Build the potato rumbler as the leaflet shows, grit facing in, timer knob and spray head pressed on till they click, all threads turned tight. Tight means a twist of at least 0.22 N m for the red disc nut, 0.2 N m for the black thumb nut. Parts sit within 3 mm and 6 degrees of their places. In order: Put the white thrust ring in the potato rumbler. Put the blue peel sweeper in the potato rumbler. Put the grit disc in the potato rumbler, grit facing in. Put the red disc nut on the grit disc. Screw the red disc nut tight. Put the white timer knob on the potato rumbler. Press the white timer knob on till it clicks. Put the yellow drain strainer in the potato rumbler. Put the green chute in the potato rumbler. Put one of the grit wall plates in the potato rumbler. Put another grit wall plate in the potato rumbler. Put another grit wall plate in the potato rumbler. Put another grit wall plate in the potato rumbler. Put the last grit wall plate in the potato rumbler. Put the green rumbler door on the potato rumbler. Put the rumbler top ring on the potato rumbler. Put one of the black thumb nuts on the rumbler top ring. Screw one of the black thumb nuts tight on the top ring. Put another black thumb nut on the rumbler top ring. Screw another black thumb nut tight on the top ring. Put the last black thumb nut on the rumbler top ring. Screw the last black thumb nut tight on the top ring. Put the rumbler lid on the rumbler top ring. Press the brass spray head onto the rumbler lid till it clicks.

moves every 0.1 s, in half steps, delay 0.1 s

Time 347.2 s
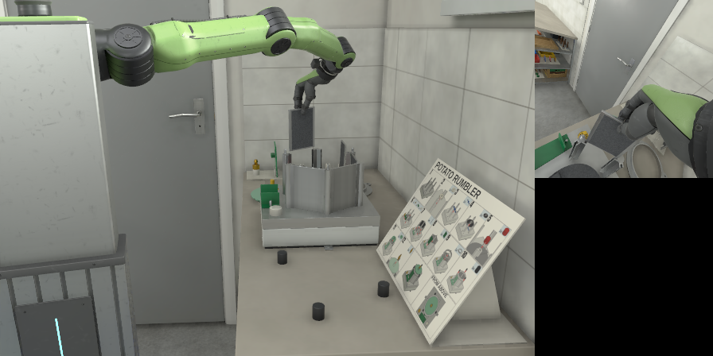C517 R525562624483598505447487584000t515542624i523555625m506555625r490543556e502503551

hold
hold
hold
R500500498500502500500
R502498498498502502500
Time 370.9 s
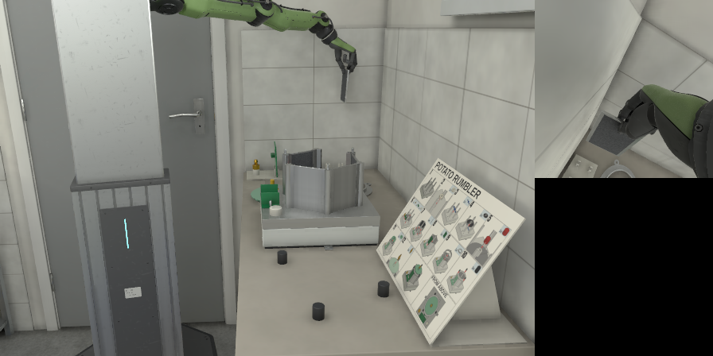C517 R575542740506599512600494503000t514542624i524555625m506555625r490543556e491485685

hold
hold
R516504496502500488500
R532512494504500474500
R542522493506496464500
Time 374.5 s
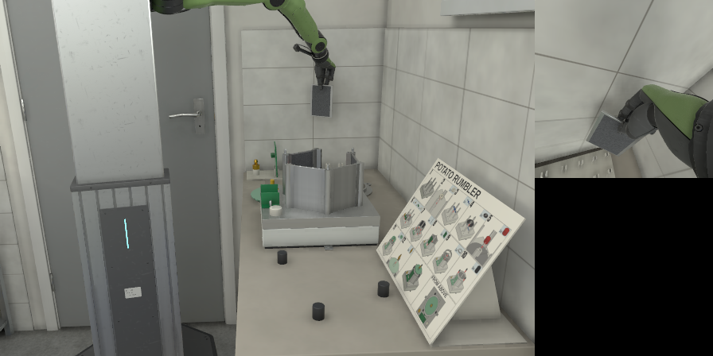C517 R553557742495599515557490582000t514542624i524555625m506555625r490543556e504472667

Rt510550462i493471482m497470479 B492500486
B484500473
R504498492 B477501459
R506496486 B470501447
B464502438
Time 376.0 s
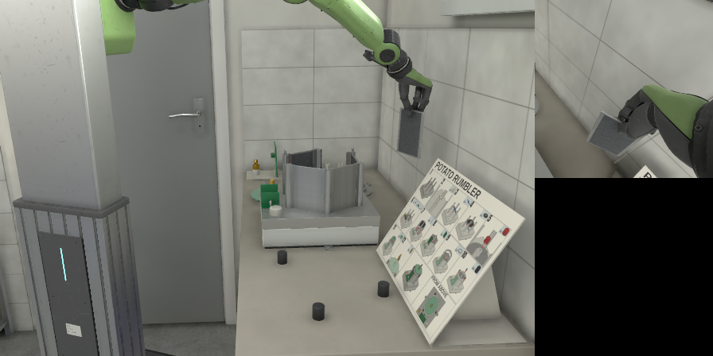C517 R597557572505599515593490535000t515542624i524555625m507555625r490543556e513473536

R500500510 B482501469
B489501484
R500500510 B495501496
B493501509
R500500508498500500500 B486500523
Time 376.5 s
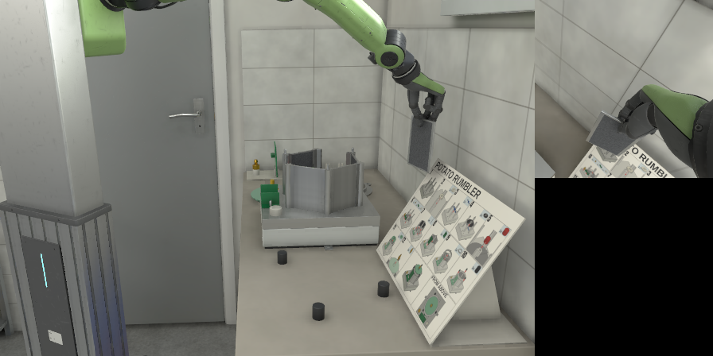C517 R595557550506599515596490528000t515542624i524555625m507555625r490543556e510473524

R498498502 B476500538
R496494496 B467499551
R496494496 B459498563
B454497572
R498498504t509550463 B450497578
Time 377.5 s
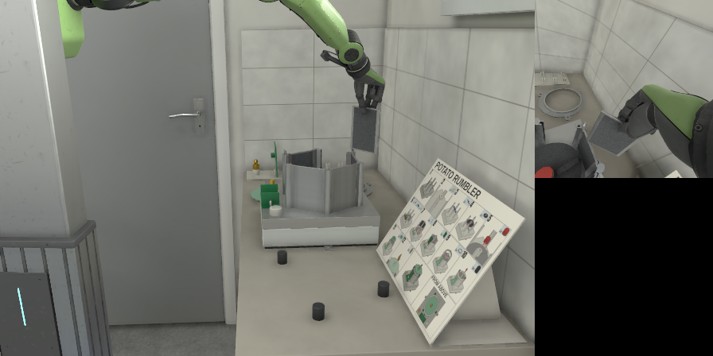C517 R564557602499599516574490566000t514542624i524555625m507555625r490543556e497472542

B463497555
R502500500 B471498544
B480499530
R502500500 B489499514
R502500498
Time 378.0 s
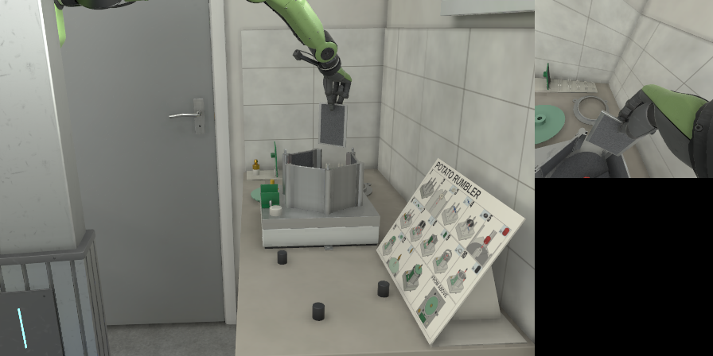C517 R547557616497599515563490577000t514542624i524555625m507555625r490543556e492472546

R502500500
hold
hold
hold
R504476508500496500500 B500500500
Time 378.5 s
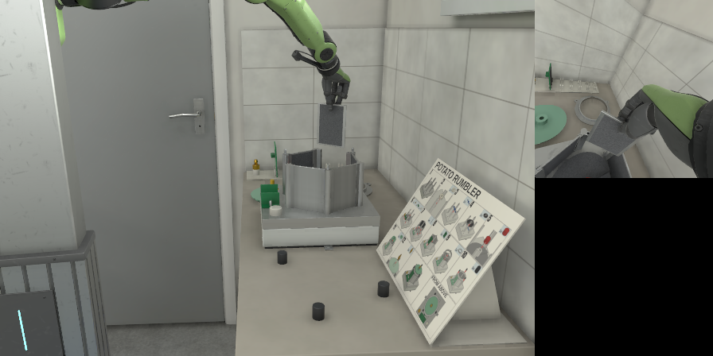C517 R547558616497599515562490577000t514542624i524555625m507555625r490543556e492472546

R510452520502490500500
R514424532502482498500
R514408534502480498500
R510412528502482498500
R504432518500486498500
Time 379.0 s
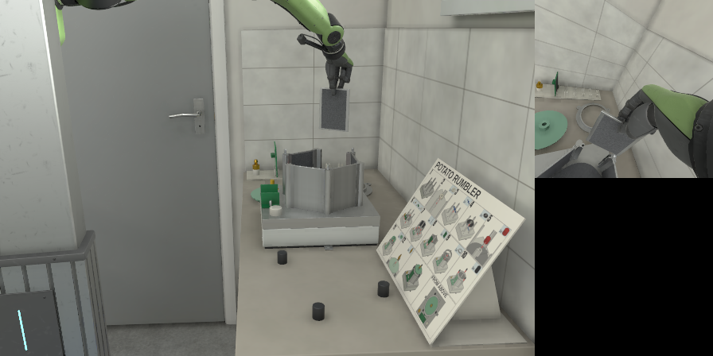C517 R550541623496599516552489584000t514542624i524555625m507555625r490543556e491469549

R500464506
R500486502500498500500
hold
hold
hold
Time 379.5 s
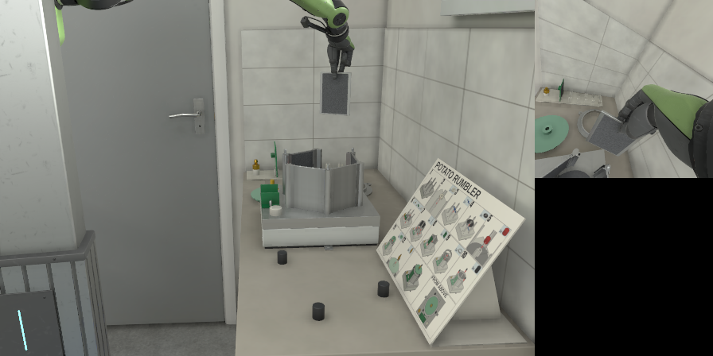C517 R551535624495599516548488587000t514542624i524555625m507555625r490543556e490468550

hold
hold
R500500498
R500500498
hold
hold
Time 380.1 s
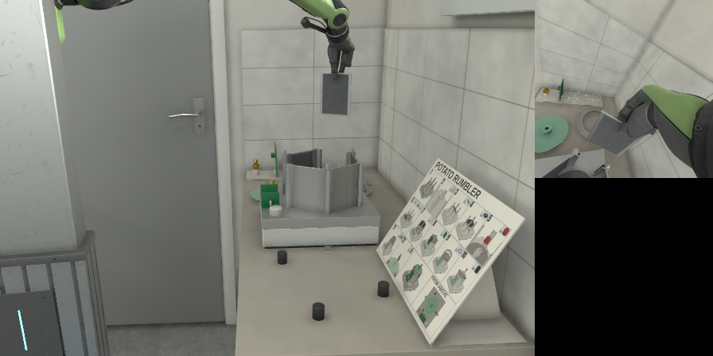C517 R551535624495599516548488587000t514542624i524555625m507555625r490543556e490468550

R498500500
R498512500e500514500
R498528500e500532500
R500544500e500544500
R500554502e500548498
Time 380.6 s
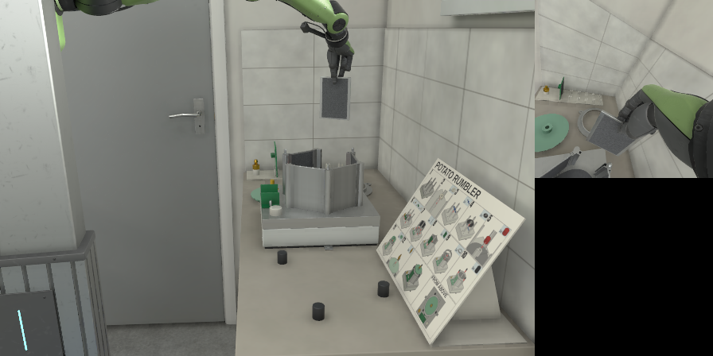C517 R551540624495599516548488587000t514542624i524555625m507555625r490543556e490471550

R500554500e500548498
R500550500e500546498
R500544500e500546500
R500544500t509549464m497470478e500546500
R502544502e500546500
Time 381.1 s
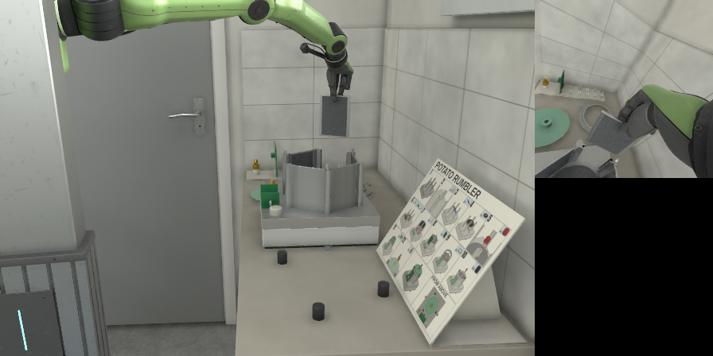C517 R550555624496599516549488587000t514542624i524555625m506555625r490543556e491486550

R502542502e500546500
R500534502e498544502
R500518500e500530502
R498504500
hold
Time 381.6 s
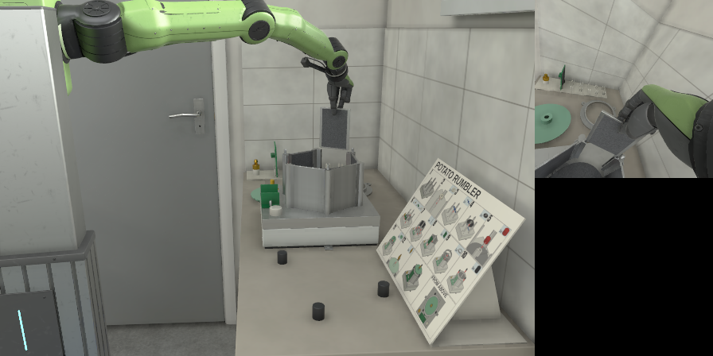C517 R551562624495599516548488587000t514542624i524555625m506555625r490543556e490495550

hold
hold
hold
R500500498
hold
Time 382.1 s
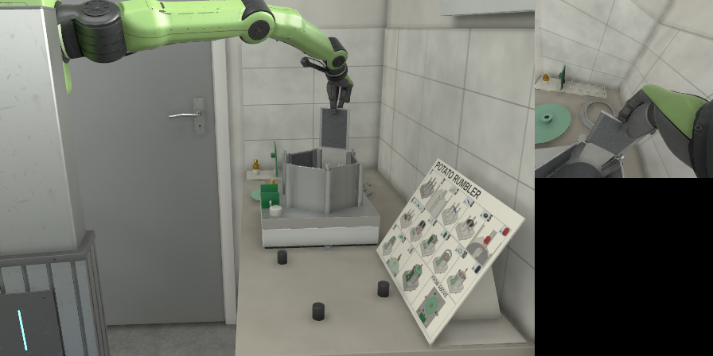C517 R551562624495599516548488587000t514542624i524555625m506555625r490543556e490495550

R500498498
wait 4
R498498502500502500500
hold
hold
hold
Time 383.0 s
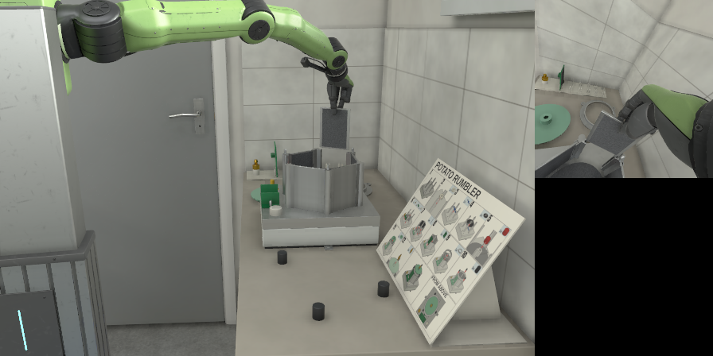C517 R551562624495599516549488586000t514542624i524555625m506555625r490543556e490495550

hold
R500506498e500508498
R500516498e500518498
R498520500e500522500
R498512502e500516500
hold
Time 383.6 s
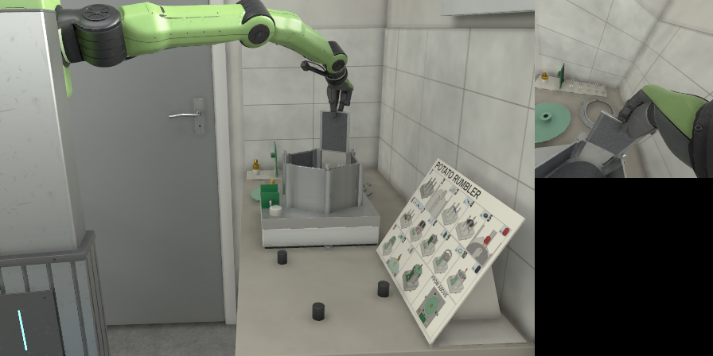C517 R551565624495599516549488586000t514542624i524555625m506555625r490543556e490498550

hold
R498496498
hold
hold
R500504500e500506498
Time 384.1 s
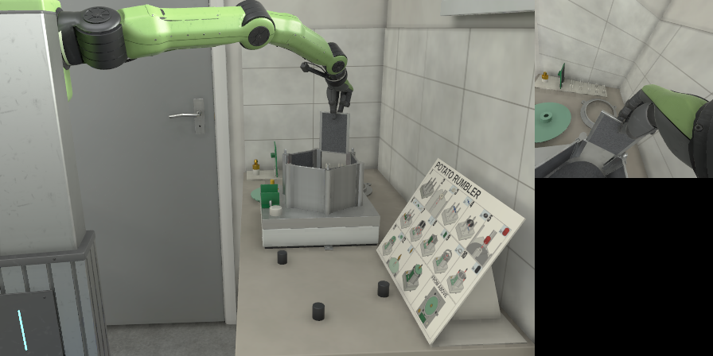C517 R551565624495599516549489586000t514542624i524555625m506555625r490543556e490498550

R500516500e500518498
R498530498e500534500
R500544500e502542498
R500556500e502546498
R500554500e502548498
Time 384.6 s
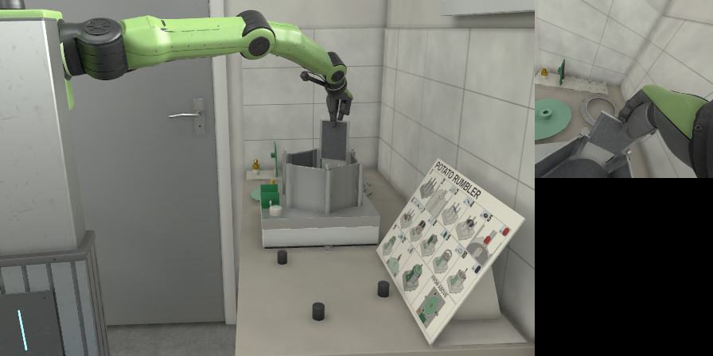C517 R551575624496599516549488586000t514542624i524555625m506555625r490543556e490506550

R500548500e500546498
R500544502e500546500
R500544502e500546500
R500544502e500546500
R502544500e500546500
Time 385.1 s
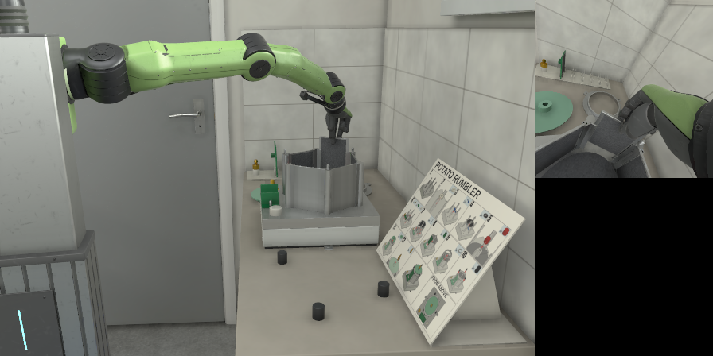C517 R551588624496599516549488586000t514542624i524555625m506555625r490543556e490519550

R502544500e500546500
R500538500t508549465e500544500
R500528500e500538502
R500512502e500522502
R498502500
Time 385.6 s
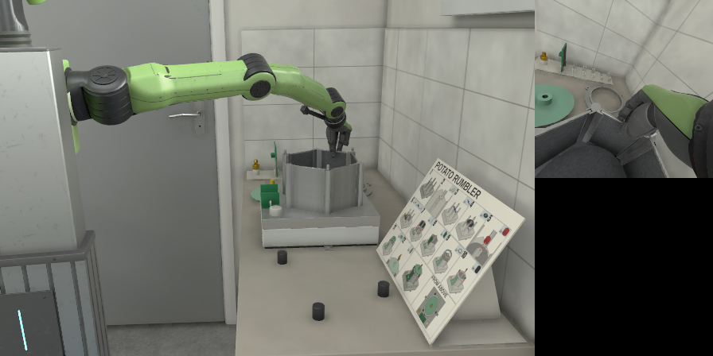C517 R551596624495599516549488586000t514542624i524554625m506555625r490543556e490529550

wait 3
Rt507544472i494475485m498474482
Rt502521492i498489495m499488494
Rt500499500i500501500m500501500
Rt500499500i500502500m500502500
Rt500498499i499503500m500503500
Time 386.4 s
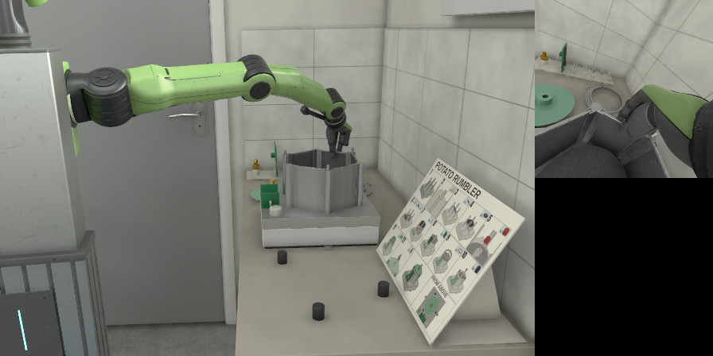C517 R551596624495599516549488586000t514540625i524555625m506555626r490543556e490529550

Rt500497499i500504500m500503500
Rt501491499i500508500m500507499r500499504
Rt501492500i500506500m500505500r500497506
Rt501495500i500502500m500502500r500498508
Ri500498500
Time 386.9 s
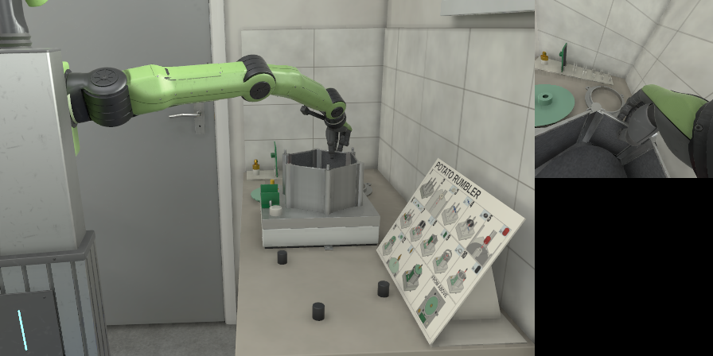C517 R551596624495599516549489586016t515532624i524563625m506563625r490542559e490529550

Rt500501500r500500504
R500490500500498502500
R500478500
R502460500498496504500r500500501
R500448500498496506500
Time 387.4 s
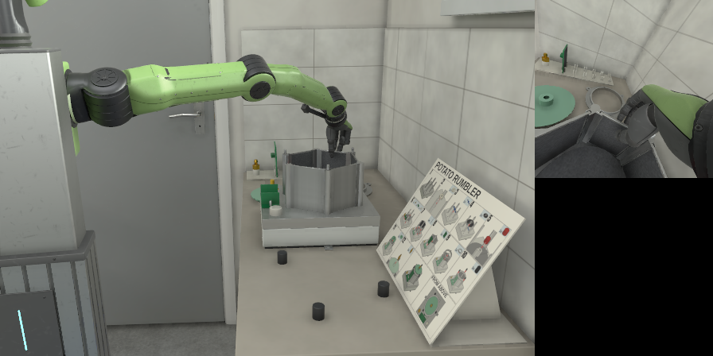C517 R551593624494599516548489587015t515532624i524561625m506562625r490540565e490529551

R498450500498496506500
R498462500
R500478500e498498506
R500492500500500502500
hold
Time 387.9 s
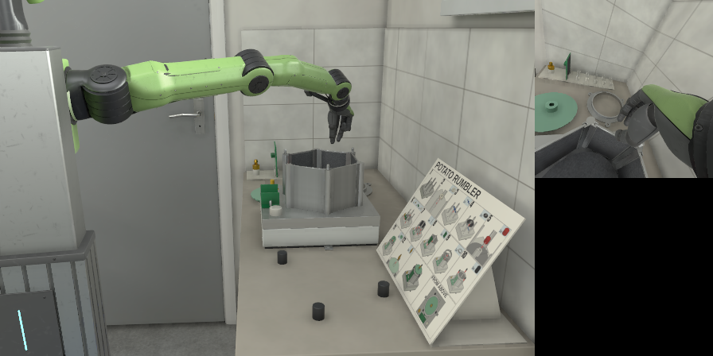C517 R551584624490598514546492588015t515532624i524561625m506562625r490540566e489527553

hold
R488500500498486496500t500496500i500504500m500503500
R476498498498470492500
R462498499498454490500m500503500
R452496501500444488500
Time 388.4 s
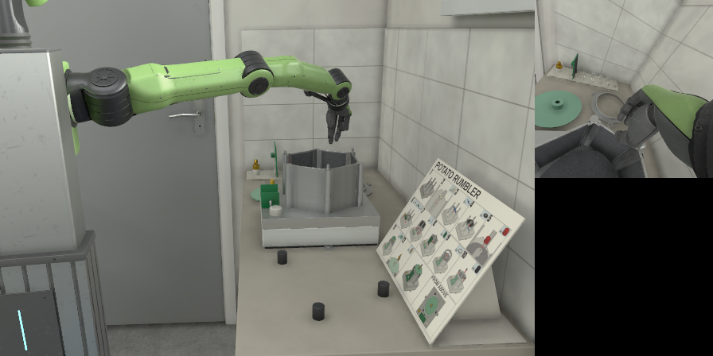C517 R548584624492599512534491594021t515529624i524565625m506565625r490540566e489526552

R444496501504436486500
R442496501506434484500
R442498499508436484500
R440498501508436484500
R438496501510436484500
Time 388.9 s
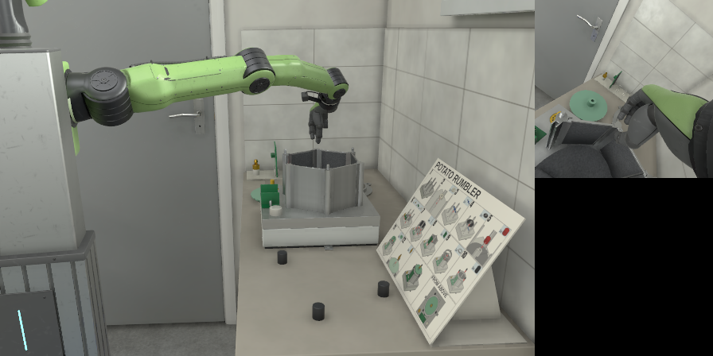C517 R534583624499599513476487596022t515528624i524565625m506565625r490540566e490525549

R436496501512436484500
R436496501514436486500
R434496499514436488500
R432496497516436488500
R430498495516436490500
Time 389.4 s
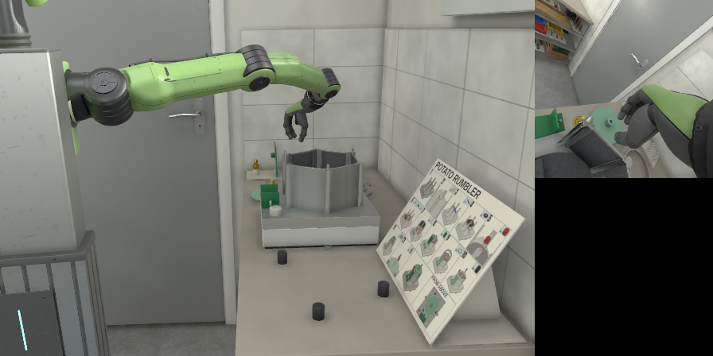C517 R518582625501597525426484565022t515528624i524565625m506565625r490540566e490522549

R430496493518436492500
R428496491518436494500
R428496487520438496500
R426496485520438498500
R426494483522438500500
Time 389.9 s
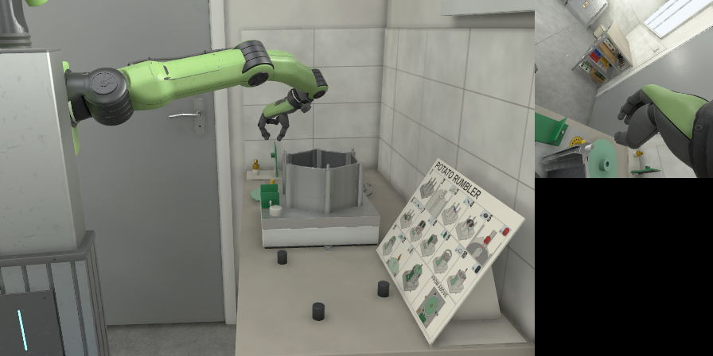C517 R501581624491592538403483517022t515528624i524565625m506565625r490540566e489520550

R428494481522440502500
R440494481518450504500
R456494483512462504500
R476496490506480504500
hold
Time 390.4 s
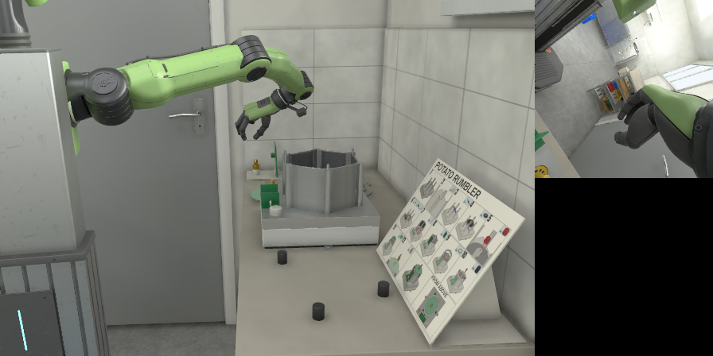C517 R483579620469584544408483466022t515528624i524565625m506565625r490540566e487517553

hold
R502500500500500500500
hold
R500500500 B501500499
B505500493
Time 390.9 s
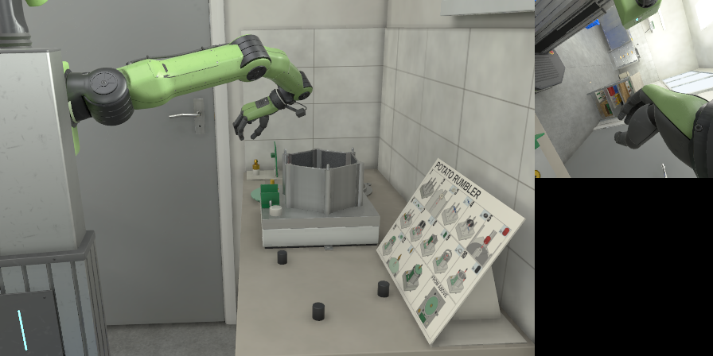C517 R483579620468584544408483465022t515528624i524565625m506565625r490540566e488517553

B513500481
B522499467
R502502502 B531499454
B539498443
B546497434
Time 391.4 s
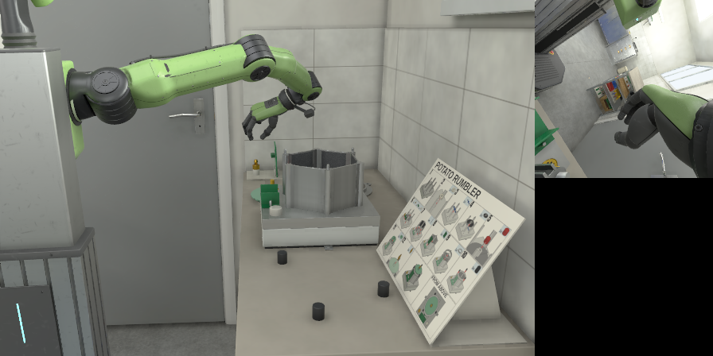C517 R492579618472584546405483473022t515528624i524565625m506565625r490540566e491517551

B551497427
R502500500 B553496424
B554496422
B553496423
B551497428
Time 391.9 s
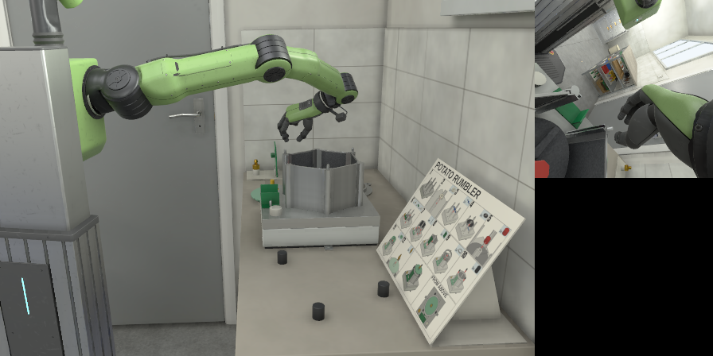C517 R523579607486584552401483501022t515528624i524565625m506565625r490540566e504518542

B546497433
B540497442
B533498452
B524499466
R498500502 B515499480
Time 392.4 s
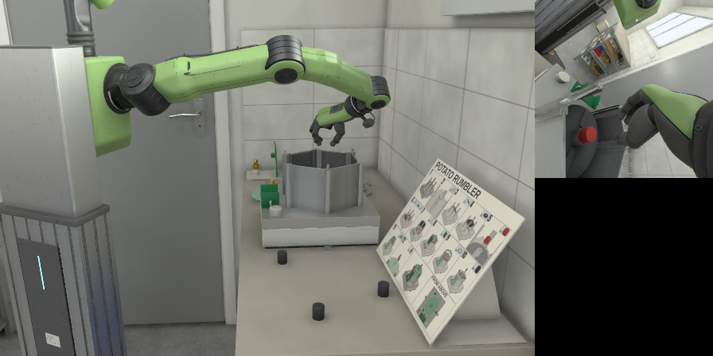C517 R542580594497584554404483521022t515528624i524565625m506565625r490540566e509518536

R496498502 B507499492
R496498502 B507499506
R498498500 B515500521
R500500504 B528500537
R502504512 B539501551
